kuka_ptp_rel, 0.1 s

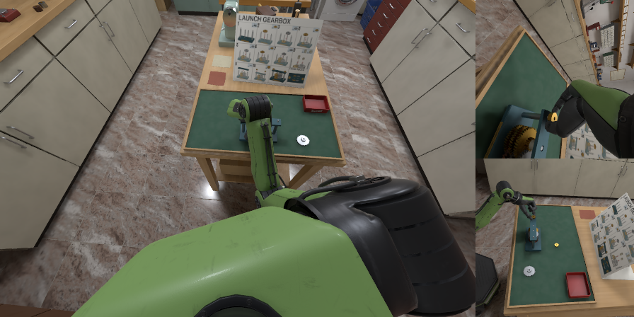R joints 15 -3 121 -92 -57, 534 -169 129, 32 -46 -83, 72 68 -10, 9, tips 18 30 124, 16 65 125, 6 43 67, -10 40 59. Torso joints 685. Base. Camera 109 -18 639, 43 -13 -89, -29 -96 0

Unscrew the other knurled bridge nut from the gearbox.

PTP_REL {A1 1.36, A2 1.04, A3 -0.98, A4 -1.71, A5 11.30}
GRIP(12.7)
SET_thumb({thumb_x -0.5, thumb_y -1.8, thumb_z 0.2})
SET_index({index_x -0.4, index_y 1.7, index_z 0.2})
